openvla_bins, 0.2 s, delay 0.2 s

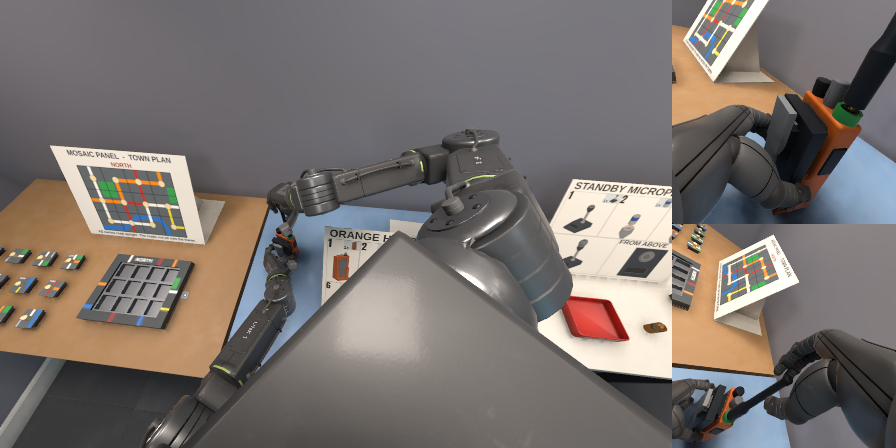R -134 -27 603, -12 45 88, -75 -63 22, 24, tips 13 22 104, 19 58 105, 5 58 105, -8 34 55, -18 33 50. L -161 84 768, 35 -33 88, 91 36 -23, 51, tips 13 -8 104, 20 -72 105, 5 -72 105, -9 -36 47, -18 -35 42. Base. Head -45 57. Camera 738, 0 -54 -84

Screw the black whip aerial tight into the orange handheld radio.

117 131 115 124 89 110 75 128 128 128 128 128 128 128 128 128 128 128 128 128 128 128 128 128 128 128 128 128 116 128 128 128 128 128 128 128 128 128 128 128 128 128 128 128 128 128 128 128 128
